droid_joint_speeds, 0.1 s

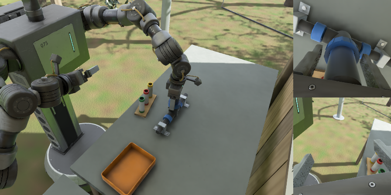R joints 59 40 -22 137 -65 30 -111, 343 -84 1142, -22 92 -32, 85 34 39, 110. L joints 109 -2 -133 53 -64 40 -27, 664 121 954, 0 0 -100, 11 -99 0, 70. Torso joints 692. Base. Camera 847 -525 1602, -33 65 -69, 88 47 1

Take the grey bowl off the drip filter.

[-0.01, 0.00, 0.00, 0.01, 0.00, 0.00, 0.00, 0.00, -0.05, 0.08, 0.32, 0.00, -0.28, -0.29, -1.57, 0.36, 0.002, 0.000, 0.000, 0.00]
